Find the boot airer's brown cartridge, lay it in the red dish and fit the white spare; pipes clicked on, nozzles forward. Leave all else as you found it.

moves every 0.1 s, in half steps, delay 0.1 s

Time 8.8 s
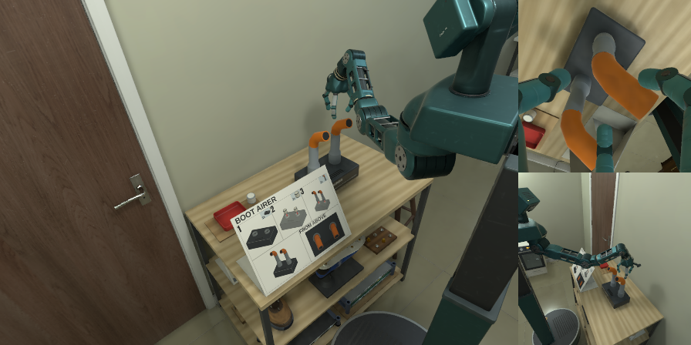C538 R563673558500600500560500420073t500455653i539522653m461522653e576646485

R498572500t500504500i497498500m503498500
R500560500t500504501i497498501m503498501
R502544498t500502501i503502502m501500502
R502532498t500504501
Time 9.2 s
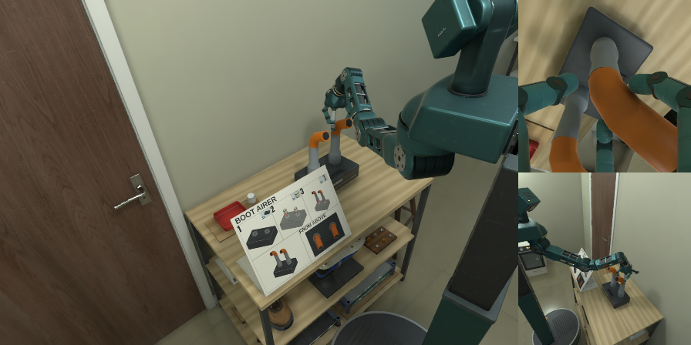C538 R562686558501600500560499420058t500462652i532518652m468518652e576652482

R500516500t500507499i491495498m508495498
R500506500t500518494i476486491m521488491
Rt500502500i499499500m501500500
Rt500507498i493496497m508495497
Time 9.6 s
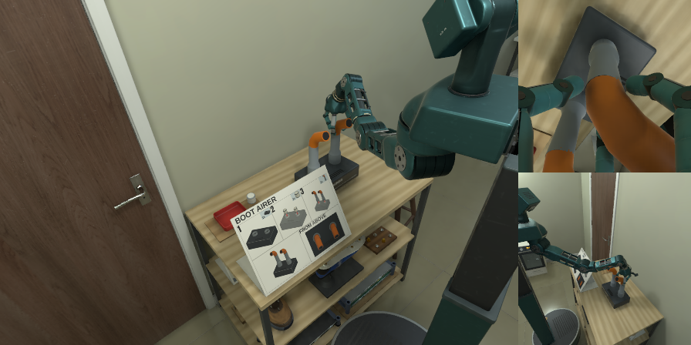C538 R562691558501600500560500420040t500471651i525514651m476514651e576654481

Rt500517493i478487489m524486488
Rt500530484i464479475m537479474
Rt500529484i464479475m536479474
hold
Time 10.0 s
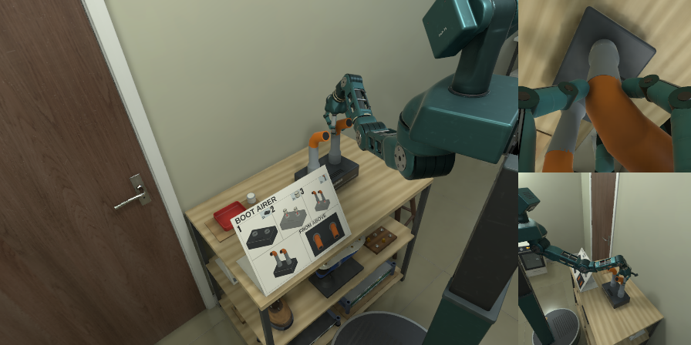C538 R562691558501600500560500420036t500474650i524514650m478513650e576654481

Ri465480476
R500498500
hold
hold
hold
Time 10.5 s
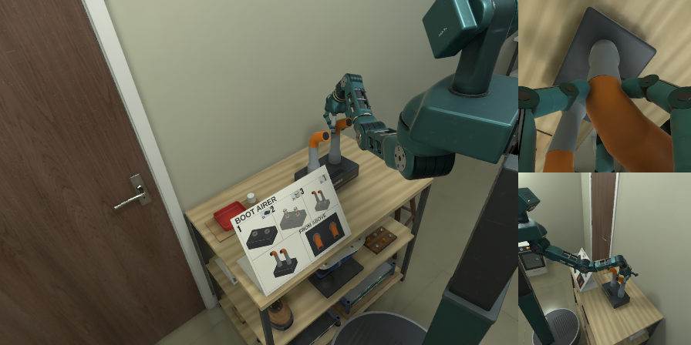C538 R562691558501600500560500420036t500475650i524514650m478513650e576654481

R500486500
R500470500
R500452500
R500442498
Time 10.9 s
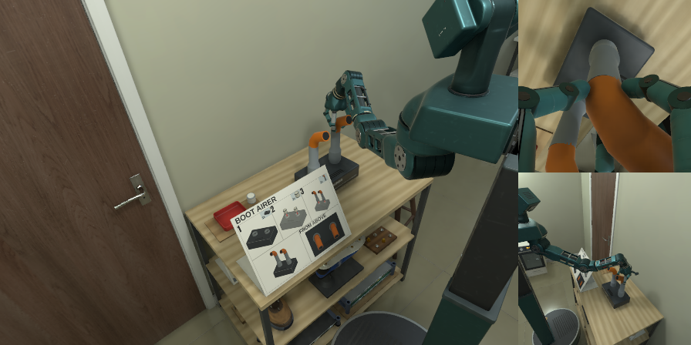C538 R562687558501600500560500420036t500475650i524514650m478513650e576653482

R500434498
R500434498
R500446500
R500464500
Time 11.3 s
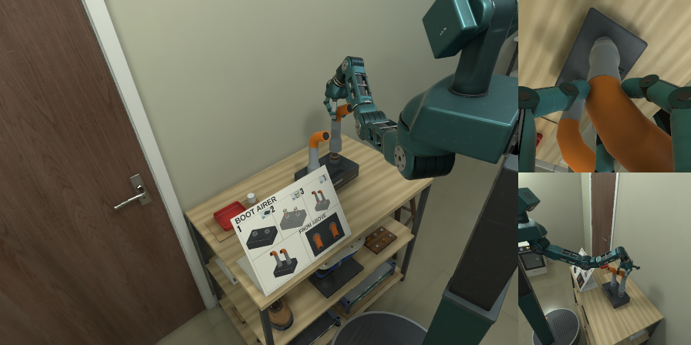C538 R562672558501600500560500420036t500475650i524514650m478513650e576644485

R500482500
hold
hold
R522506499
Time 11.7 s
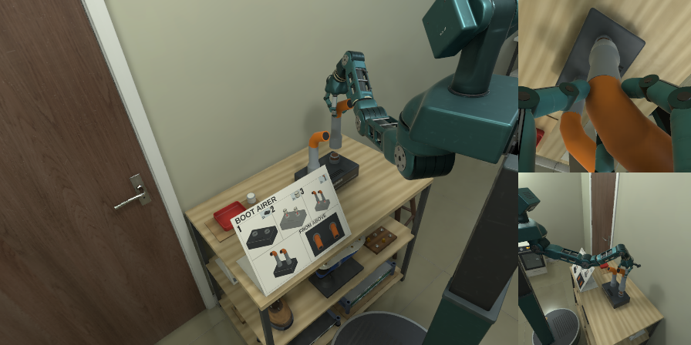C538 R562670558501600500560500420036t500475650i524514650m478513650e576643486

R548516500
R576526502500498500500
R592532504
R596542502502498500500
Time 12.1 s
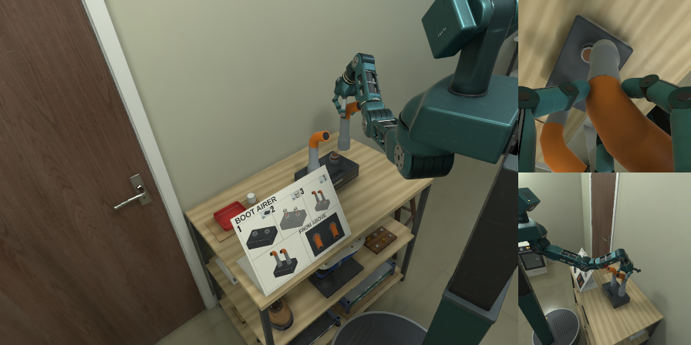C538 R577675559501600500561500421036t500475650i524514650m478513650e585645485

R591554501502498500500
R574572501502498500500
R556586501502498500500
R532594500
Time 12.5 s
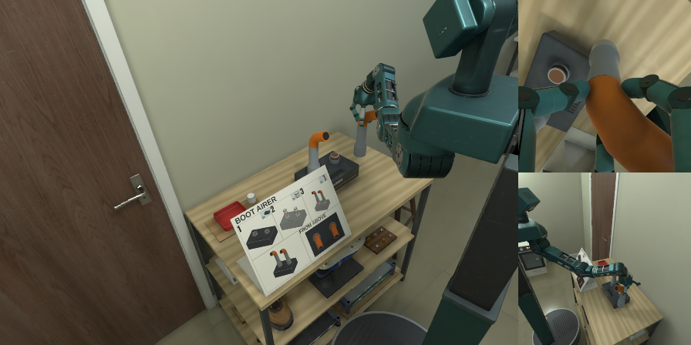C538 R593688559500600501562501422036t500475650i524514650m478513650e593649483

R512590500
R502572500
R500550500
R500532500
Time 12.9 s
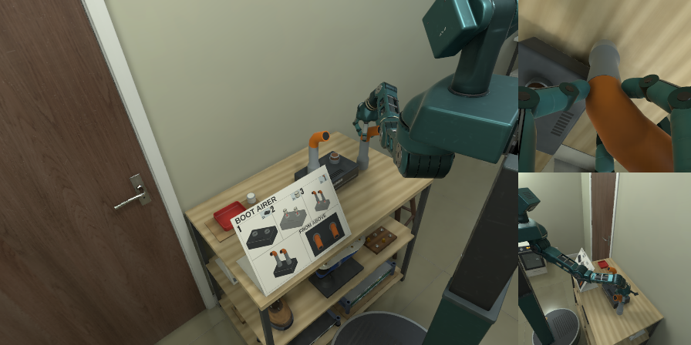C538 R596707559500600501562501422036t500475650i524514650m478513650e595655480

R500524498t500521490i472484483m529485482
Rt500507497i490494496m511494496
R500502500t500499500i500500501m500500501
Rt500499500i501500500m499500500
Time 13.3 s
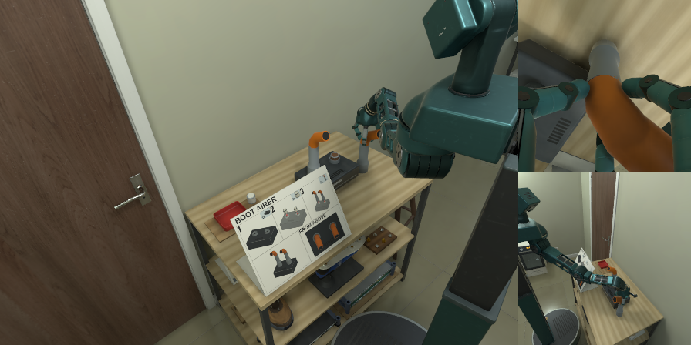C538 R596710559500600502562501422038t500473650i525514651m477513651e595656480

Rt500499500i501501500m499501500
Rt500499499i501501499m499501499
Rt500497500i502501500m498501500
Ri502501500m498501500
hold
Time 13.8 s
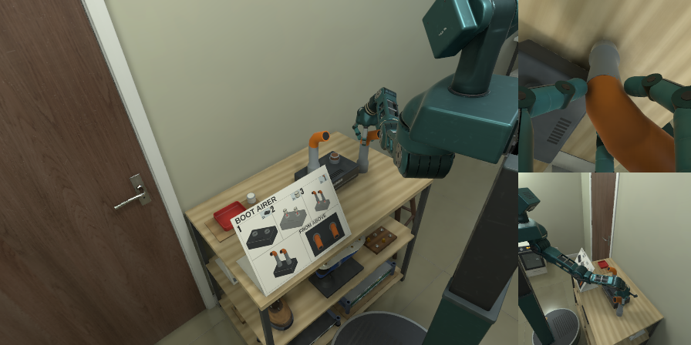C538 R596710559500600502562501422043t500471650i527516651m475514651e595656480

Rt500498501m497502501
Rt500497501i502501501m496502501
Rt500496501m496502501
Rt500497501i502501501m497502501
Rt500498501
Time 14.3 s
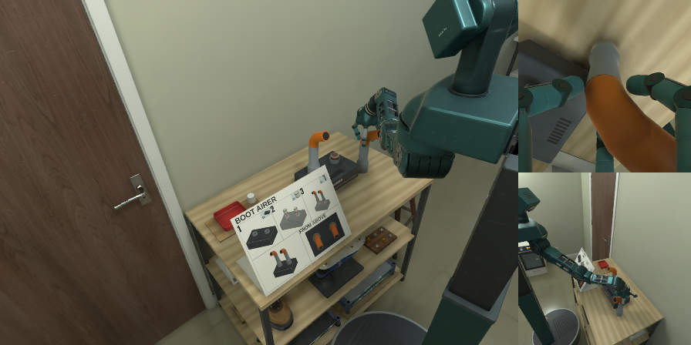C538 R596710559500600502562501422051t500466651i529517652m471517652e595656480

Ri501501501
R500496500t500496500i504502500m497502500
R500482500t500493500i506503500m494503500
R500464500
R500446500
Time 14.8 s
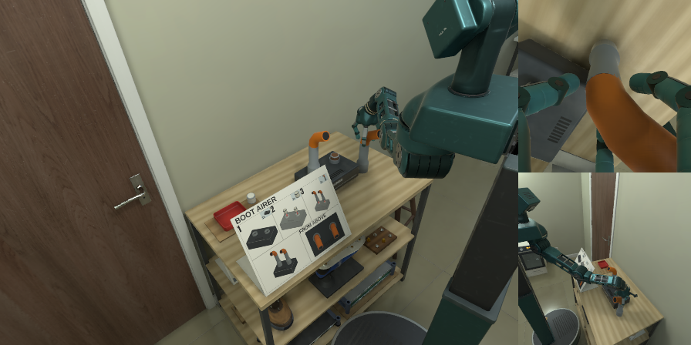C538 R596707559500600502562501422062t500460652i534520652m466519652e595655480

R498432500
R492420499
R480422499500502500500
R452460498498514500500
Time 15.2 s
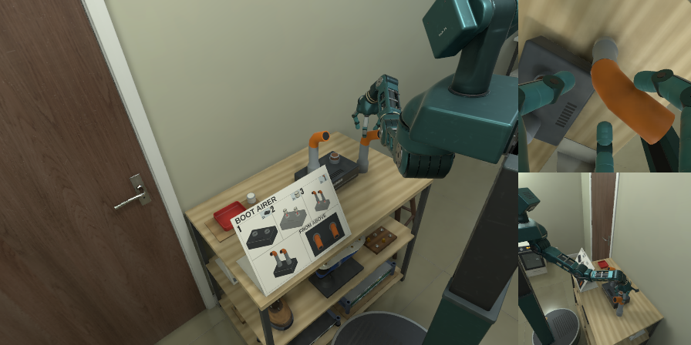C538 R595694559500600502562501422067t500458652i536521652m464521652e595652481

R424504496498524500500
R408534496498528500500
R405546498498528500500
R412556497498528500500
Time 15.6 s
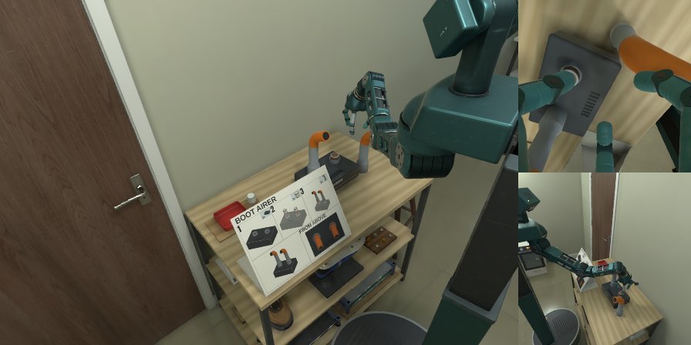C538 R578693559501600501547500412067t500458652i536521652m464521652e582658480

R424564496498528500500
R444574497500518500500
R466580500
R484564500
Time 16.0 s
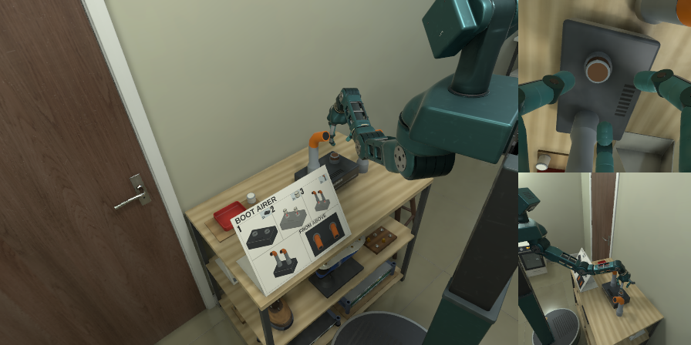C538 R563708558501600499533499405067t500458652i536521652m464521652e574663477

R496544499
R500522500
hold
hold
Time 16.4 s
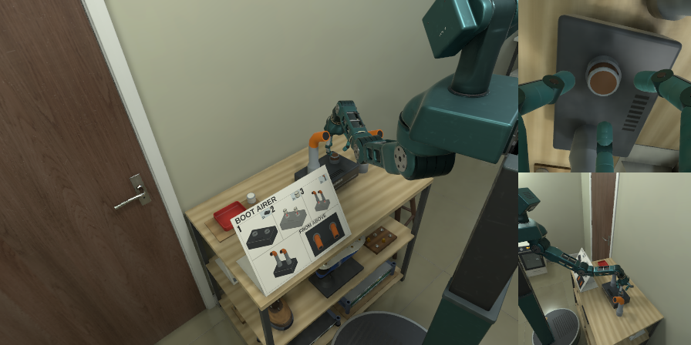C538 R562716558501600500533499406067t500458652i536521652m464521652e574664476

R500514500t500502500i498499500m502499500
R500530502t500504500i496498500m504498500
R500532502t500504500
R500528500t500504500i496498500m504498500
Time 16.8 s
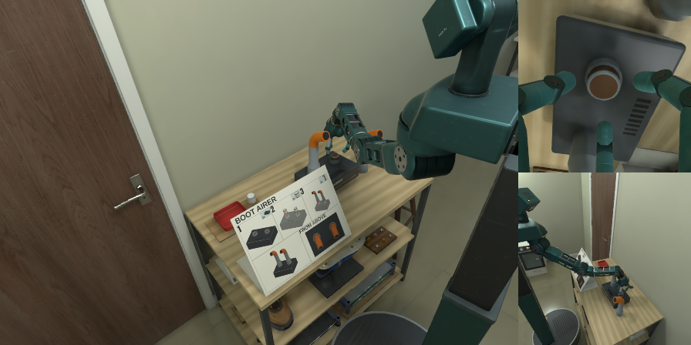C538 R562720558501600500533499406063t500460652i534520652m465520652e574664476

R500526500t500501500i499500500m501500500
R500522500t500508498i490494497m511494497
R500512500t500501500i499499500m502499500
Rt500506499i492495498m508495498
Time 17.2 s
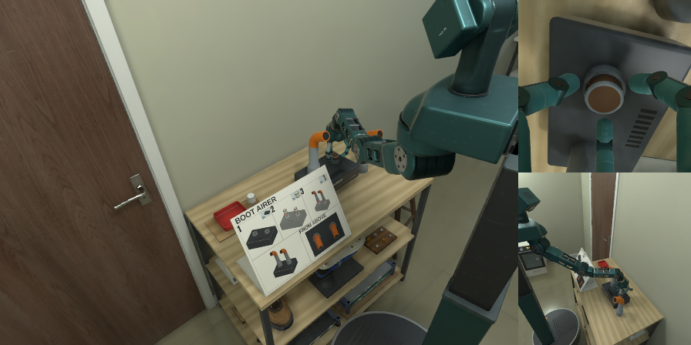C538 R562726558501600500533499406049t500466651i528516651m472516651e574664476

Rt500514496i483490494m517490493
Rt500500501i500500501m500500501
Rt500497502
Rt500508498i489494496m511494496
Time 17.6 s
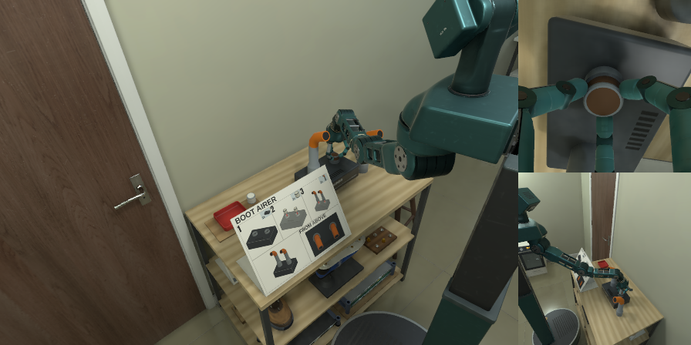C538 R562726558501600500533500406037t500472651i522513650m478513650e574664476

Rt500524490i471483484m529483484
Rt500533482i462478472m538478471
Ri464479474m535480474
Rt500529484
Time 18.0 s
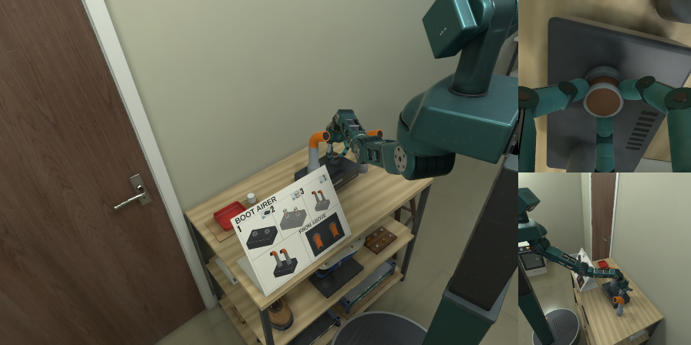C538 R562726558501600500533500406032t500474650i521512650m480511650e574664476

hold
hold
R500482500
R500462500
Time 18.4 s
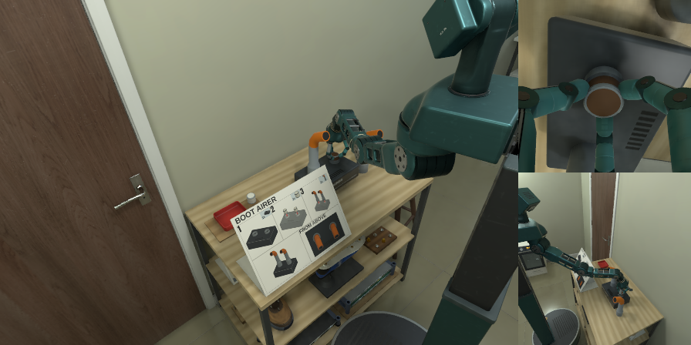C538 R562725558501600500533500406032t500474650i521512650m480511650e574664476

R502446500
R504434497
R517420492500502500500
R530410486498506500500
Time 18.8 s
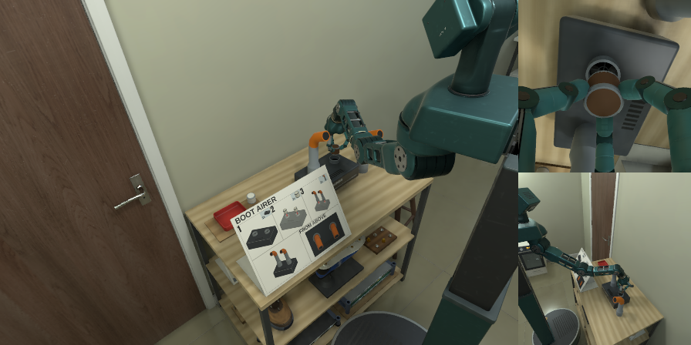C538 R564710558501600500532500405032t500474650i521512650m480511650e575665476

R541408481498506502500
R547410478498506502500
R549410476498506500500
R549410476500506500500
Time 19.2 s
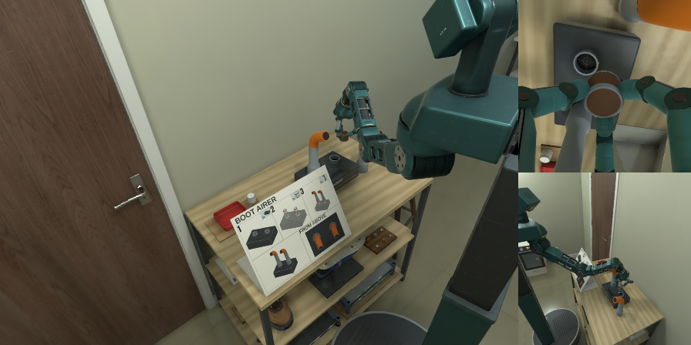C538 R572693554500600500528500404032t500474650i521512650m480511650e578664477

R549410476498506500500
R549410476498506500500
R549410478498508500500
R549412478498508500500
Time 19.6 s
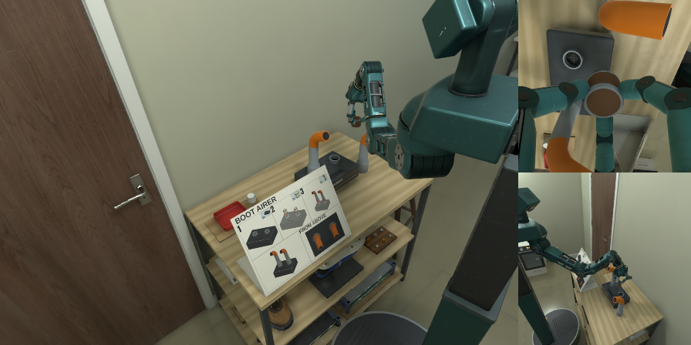C538 R583673548500600500524500403032t500474650i521512650m480511650e584658479

R545416478498506500500
R541424481500504500500
R530442486500504500500
R521462491
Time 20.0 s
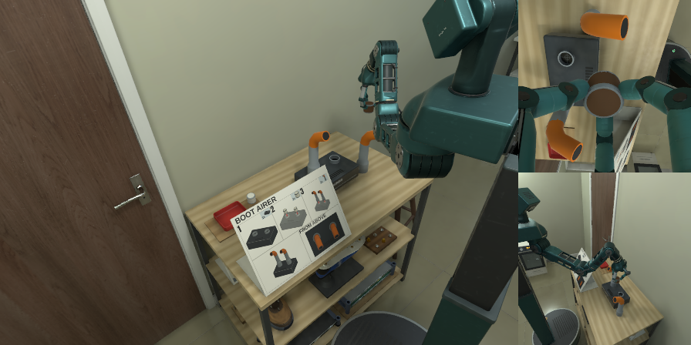C538 R593656544500600500519500402032t500474650i521512650m480511650e590649483

R509482495
R502494498
hold
hold
B500500501
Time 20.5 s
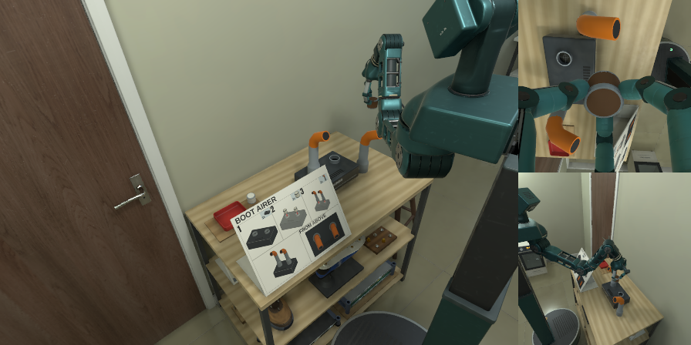C538 R594652543500600500519500402032t500474650i521512650m480511650e592645484

B499500506
R498500500 B499500513
B498500521
B498500529
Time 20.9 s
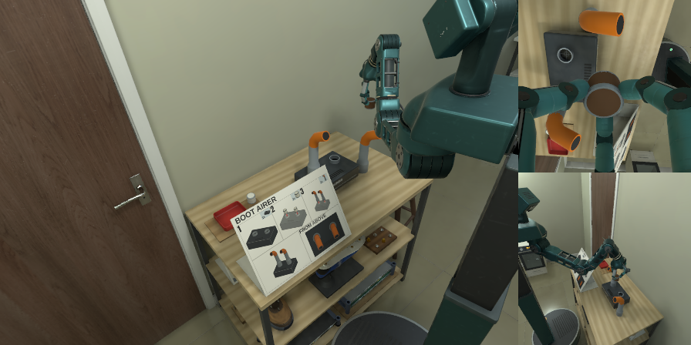C538 R589652543500600500522500402032t500474650i521512650m480511650e589645484

R496500499 B497500535
B497500541
B496500547
B496500554
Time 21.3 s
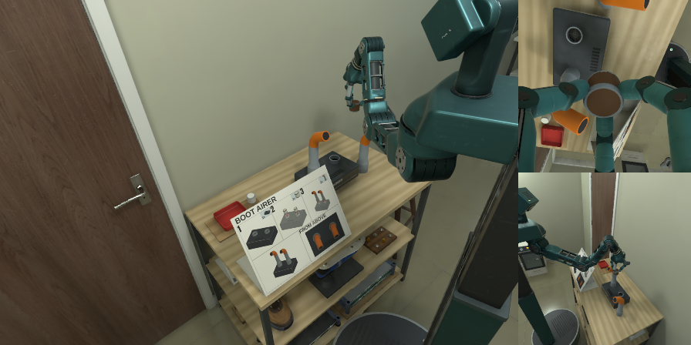C538 R571652540500600500534500406032t500474650i521512650m480511650e578646481

B495500559
B495500563
B494500567
B494500572
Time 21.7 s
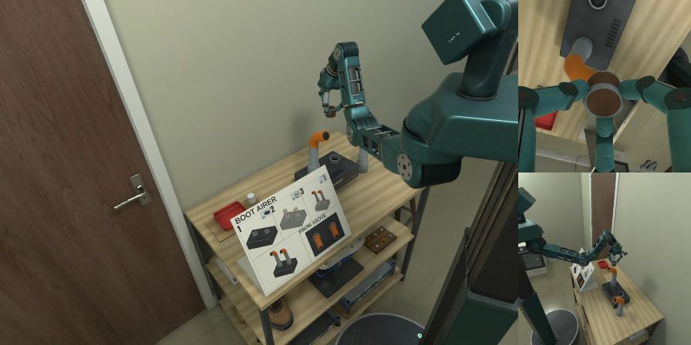C538 R548652532500600500549500413032t500474650i521512650m480511650e567646477

R499498497 B494500576
Ri464479473m535481475 B494499578
R498500499 B494499580
B494499582
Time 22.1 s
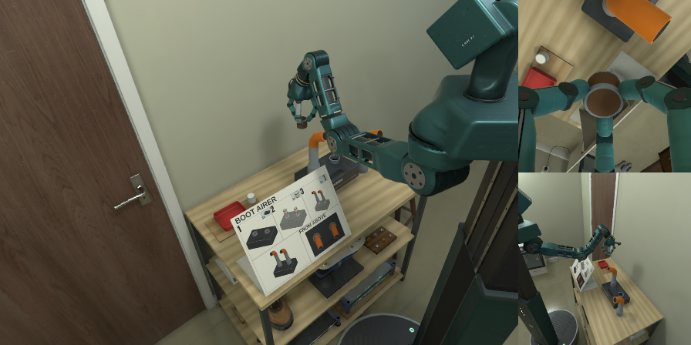C538 R515652513500600500570500429032t500474650i521512650m480512650e546646463

B493499583
B493499583
B493499583
B493499582
